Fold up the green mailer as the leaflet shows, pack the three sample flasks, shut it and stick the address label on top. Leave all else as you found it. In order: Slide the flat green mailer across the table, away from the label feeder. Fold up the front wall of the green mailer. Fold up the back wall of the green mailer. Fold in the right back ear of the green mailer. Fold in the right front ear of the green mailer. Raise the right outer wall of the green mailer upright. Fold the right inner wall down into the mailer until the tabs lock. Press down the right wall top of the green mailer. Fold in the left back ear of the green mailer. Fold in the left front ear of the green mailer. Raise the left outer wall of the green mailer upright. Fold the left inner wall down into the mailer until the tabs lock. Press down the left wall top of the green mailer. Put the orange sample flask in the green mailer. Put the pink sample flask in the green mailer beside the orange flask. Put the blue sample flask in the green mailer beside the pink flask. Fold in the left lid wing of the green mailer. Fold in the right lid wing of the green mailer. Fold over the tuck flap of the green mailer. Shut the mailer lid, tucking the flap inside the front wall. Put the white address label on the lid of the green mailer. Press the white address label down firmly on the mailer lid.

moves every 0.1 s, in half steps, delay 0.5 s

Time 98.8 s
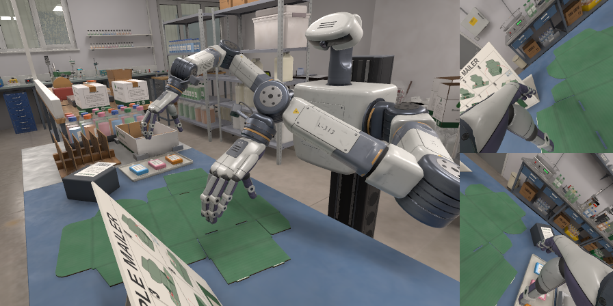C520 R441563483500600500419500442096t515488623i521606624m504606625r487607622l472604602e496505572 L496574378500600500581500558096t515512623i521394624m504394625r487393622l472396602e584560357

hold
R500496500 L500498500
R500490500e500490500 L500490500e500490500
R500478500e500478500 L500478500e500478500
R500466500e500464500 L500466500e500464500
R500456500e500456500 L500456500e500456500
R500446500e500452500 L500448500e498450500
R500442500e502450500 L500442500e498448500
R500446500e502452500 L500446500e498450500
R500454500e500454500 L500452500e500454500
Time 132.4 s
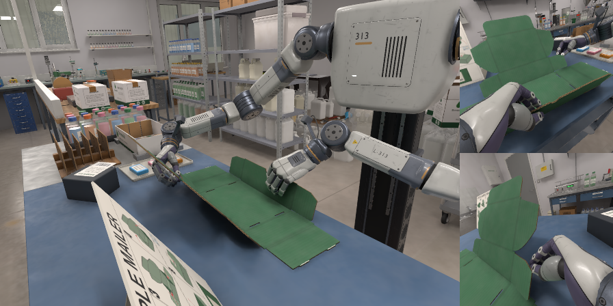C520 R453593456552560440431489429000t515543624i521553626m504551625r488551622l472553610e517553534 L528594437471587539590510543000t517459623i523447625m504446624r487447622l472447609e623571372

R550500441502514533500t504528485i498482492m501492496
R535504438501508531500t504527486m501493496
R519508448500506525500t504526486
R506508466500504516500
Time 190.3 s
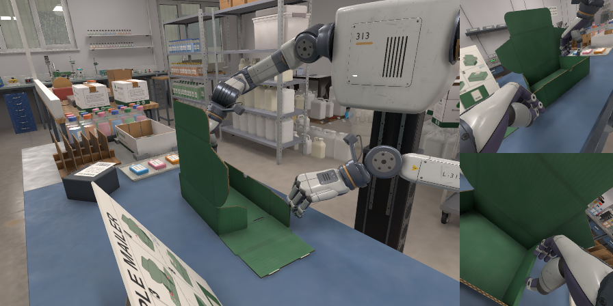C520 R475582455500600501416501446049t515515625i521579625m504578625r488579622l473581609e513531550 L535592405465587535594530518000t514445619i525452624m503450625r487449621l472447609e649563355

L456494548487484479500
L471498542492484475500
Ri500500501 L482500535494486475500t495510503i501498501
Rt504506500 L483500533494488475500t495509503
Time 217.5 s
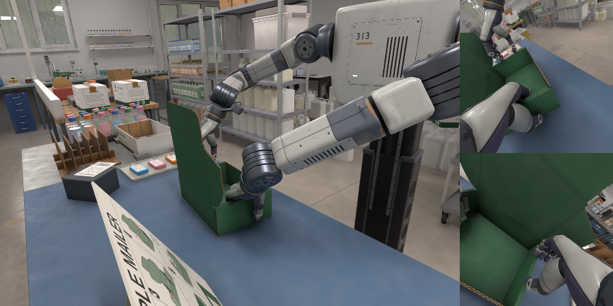C520 R475582455502600499415501447048t515516624i521579626m504578625r488579622l473581609e512528550 L510599406517598509549499413010t515461623i521437624m504436623r488435621l473436609e579514357

L499500502524498531500
L499500504524498531500m500502499
L499500504521496528500t503476489i500511496r500502500
L495500503515496519500
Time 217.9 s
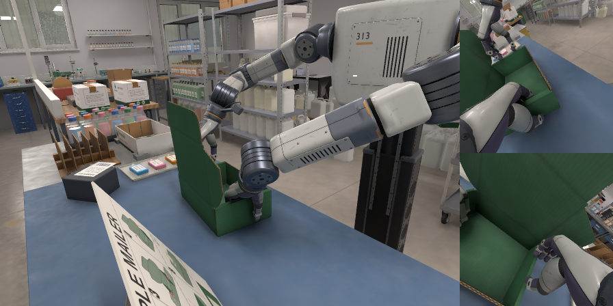C520 R475582455502600500415502447048t515516624i521579626m504578625r488579622l473581609e512528550 L510599406515598510550501413010t515463624i521439624m504437623r488436620l473437609e579516358

Rt501499501 Li500510496m500501500
Lr500502500
Rt501498500 L490498502505496505500t501475489i499509497
hold
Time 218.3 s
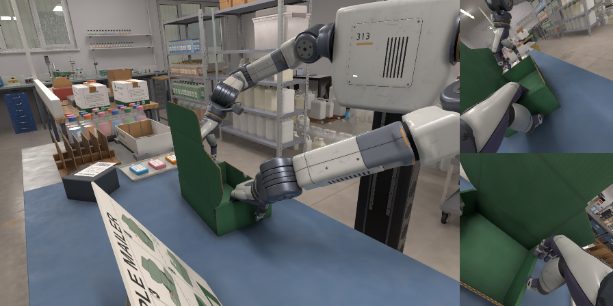C520 R475582455502600500415501447048t514516624i521579626m504579625r488579622l473581609e512528550 L510599406496597525548524415008t515462623i521439624m504437623r488437620l472436609e590525350

L492498502t500475489r500502499l501503499
Rt502498501m499500500 Lm500499500
L492498500501496496500
L491498498492498483500m500502499l501501500
L491498498486500475500t500476489
L490500500482500469500t500476489i499513496m500505499
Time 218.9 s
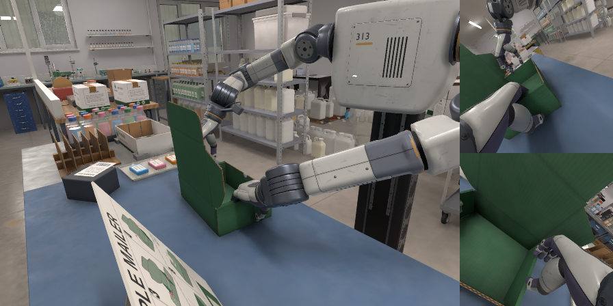C520 R474582455501600500415501447048t514516624i521579626m505579625r488579622l473581609e512528550 L510599406491596528546528416009t517462623i521439624m504438623r488439621l472435609e593528349

Rt503497501 L490502502480500468500i499513495
L489502505478500468500i500514495r501503499l499500500
L487502507479500474500m500504499e459478543
L484502512484498483500t502478490e468494537
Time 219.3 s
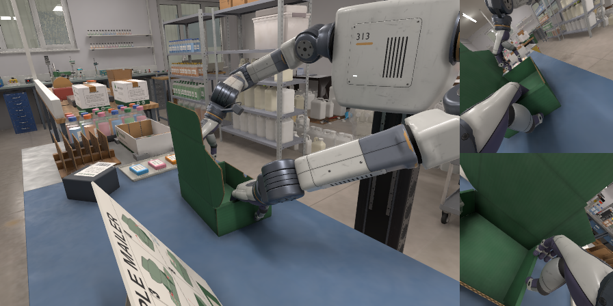C520 R474582455501600500415501447048t514516624i521579626m504579625r488579622l473581609e512528550 L511599406498597523547521415008t516460623i521438625m504437623r487438621l473436608e591526350

Rt504498501m501500500 L489502513495498497500i499512496r500502500e496510509
L494502510510500514500e524530480
Rt504498501 L498500507521502526500t502475488i499509497e546546462
L499498504524500531500r500502500
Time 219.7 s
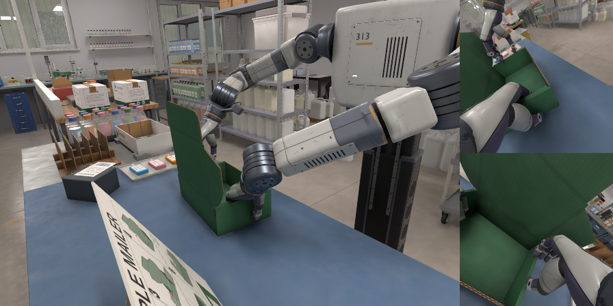C520 R474582455501600500415501447048t514516624i521579626m504579625r488579622l473581609e512528550 L510599406518598510549499413004t515459622i521440624m504439623r488439620l473437609e581518357

L499498504526498533500
L499498504526498533500r500503499
L499498504523498529500
Rt505498502 L497496503519498526500t502475489
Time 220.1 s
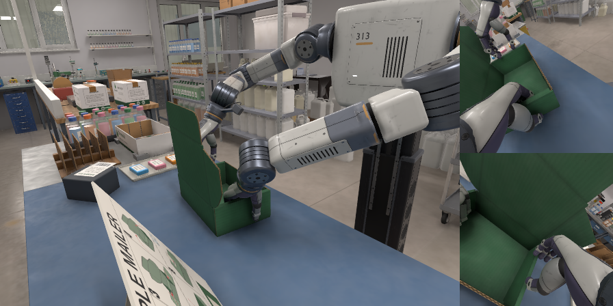C520 R474582455501600500415501447048t514516624i521579626m504579625r488579622l473581609e512528550 L510600406517598509550499413004t515461623i521442624m504440623r488440620l473437609e580519359

L495496503515496519500t502475489
Rt505498501m499500500 Li500508497l501502500
L494498501508496506500t501473488m500501500
Li500507498
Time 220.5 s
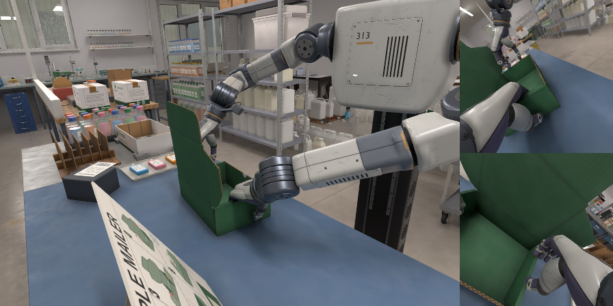C520 R474582455501600500415501447048t514516624i521579626m504579625r488579622l473581609e512528550 L510599406497597524548522415005t515460623i521441624m504440623r488440621l472436609e591528351

Ll501502500
hold
Rt504497501
L494498501505498503500t500475490i499505498m500500499r500501500l501502500
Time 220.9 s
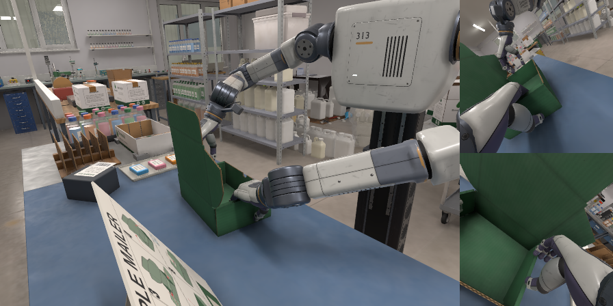C520 R474582455502600500416501447048t515516625i521579626m504579625r488579622l473581609e512528550 L510599406489595529546531417006t516462624i521442624m504441623r488441620l472434609e596533349

L492500502506500490500t499480492i499503499m500498500
L490500500507504476500t498483493i500501499r499500500
L488504501509508467500t498485495i500500499r500501500
L488508501510508463500t500487496m500499501l500501500
L488512501514508464500t500488496i500501500m500499501r501500500
L489516498514506466500t501488496i500500501l499501500
L491522498518506471500t501489496m500499500l499500500e454532583
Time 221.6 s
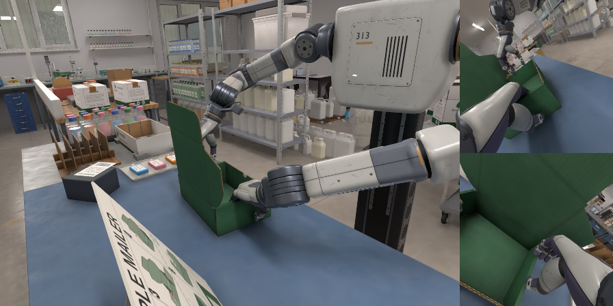C520 R474582455501600500416501446048t515516624i521579626m504579625r488579622l473581609e512528550 L510599406491595529546530417006t516462624i521442625m504440623r488441621l473434609e595533350

Rt505496500 L493528498520504479500t502487496i500503499e459534588
Rt505495500 L498534499517500484500r499499500
Rt505493500 L500538498t502486495
hold
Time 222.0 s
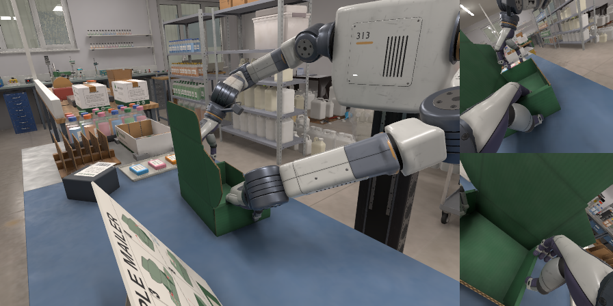C520 R474582455501600500416501446048t515516624i521579626m504579625r488579622l473581609e512528550 L510599406514593533547523415008t514463624i521441624m504439624r488442621l474434609e585531358

Rt505491501 Lt501486495
hold
Rt505491502 L506534501t499486496
hold
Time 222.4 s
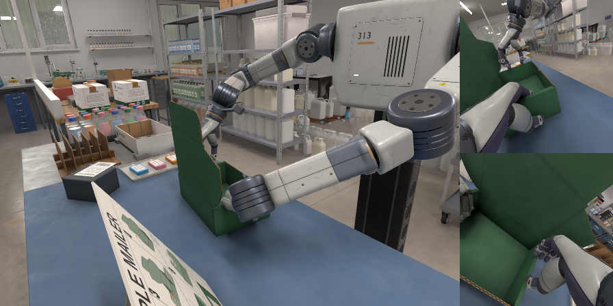C520 R475582456501600500416500447045t515519624i521579626m504579625r488579622l473581609e512528550 L509599406522589539545527415011t514466625i521443624m504438624r488441621l473434609e579534369

hold
hold
Rt504491501 L502532500t498488496i500499500m500499500r500499500
L498528499509498479500t498496498i500496501m500498501r500497501l500498500
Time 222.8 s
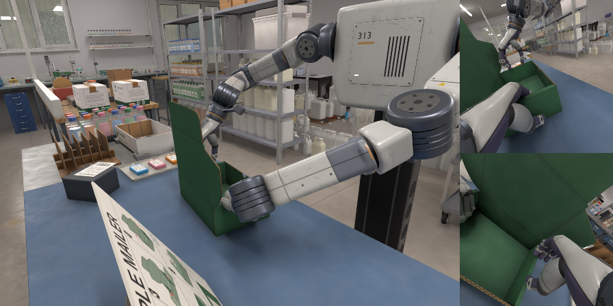C520 R475582456500600499416500446046t515518623i521579626m504579625r488579622l473581609e512528550 L508599406520590539544527414010t518466625i521443624m504438624r487440621l473434609e579534369

Rt504491501 L498520500t497505499i500491501m500496501r500493501l500497500
L502510501t496507499i500491501m500496501r500493501l500496500
Rm501500501 L507494502503496485500t496506500r500495500
Rt503493501 L509476502496496493500t498504500
L509460502492496500500t499501500
